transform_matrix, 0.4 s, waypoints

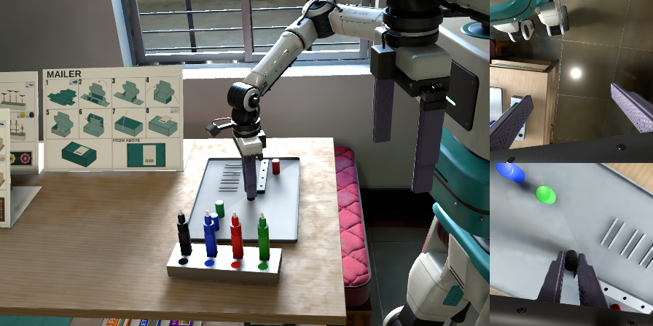R 451 -352 812, 0 0 -100, 8 -100 0, 20. L 310 207 1200, 0 0 -100, 0 100 0, 128. Base. Camera 599 831 1591, -10 -86 -51, -99 16 -7
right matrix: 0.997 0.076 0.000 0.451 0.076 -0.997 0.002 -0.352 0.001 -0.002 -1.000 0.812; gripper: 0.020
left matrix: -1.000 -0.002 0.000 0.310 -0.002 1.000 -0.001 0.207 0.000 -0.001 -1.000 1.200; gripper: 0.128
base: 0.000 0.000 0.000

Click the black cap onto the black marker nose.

right matrix: 0.996 0.085 0.003 0.458 0.085 -0.996 0.003 -0.343 0.003 -0.003 -1.000 0.862; gripper: 0.000
